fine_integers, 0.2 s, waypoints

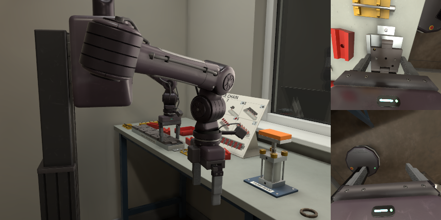R 283 -368 138, -1 0 -100, 7 -100 0, 110. L 377 454 49, -1 0 -100, -96 -29 1, 84. Base. Camera 31 -1068 471, 20 96 -17, 98 -21 0
28314,-36833,13848,31384,1110,-120,11000,37689,45360,4861,25162,-18763,-75,8364,0,0,0

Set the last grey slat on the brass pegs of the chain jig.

28308,-36862,13840,31389,1112,-123,11000,37675,45272,4546,25133,-18769,-61,7363,3,-1,-2
